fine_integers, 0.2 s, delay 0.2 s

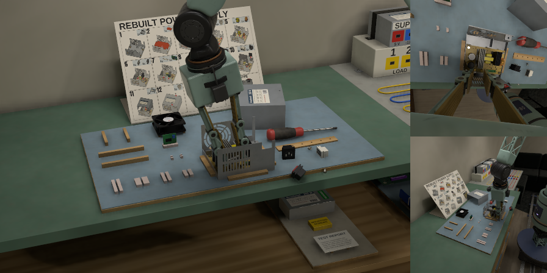R 560 190 72, -11 -20 -97, -45 -86 23, 31. Base. Camera -385 1157 816, 65 -61 -46, -69 -72 -3
55951,18994,7224,28328,-7008,-816,3093,0,0,0

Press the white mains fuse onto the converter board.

55884,18871,6624,28342,-7003,-771,2634,7,3,1
